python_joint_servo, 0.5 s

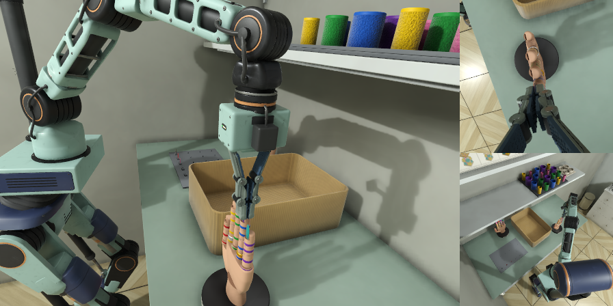R joints 33 42 -17 62 12 77 31, 487 -408 260, 0 0 -100, 98 19 0, 1. Torso joints 350. Base. Camera 377 -792 531, 18 90 -39, 98 -17 6
arm.servo_j([0.571, 0.740, -0.298, 1.090, 0.205, 1.336, 0.536])
arm.gripper.move(0.001)
torso.move(0.350)
base.move(0.000, 0.000, 0.000)

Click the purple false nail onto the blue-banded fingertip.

arm.servo_j([0.570, 0.740, -0.299, 1.088, 0.205, 1.338, 0.537])
arm.gripper.move(0.018)
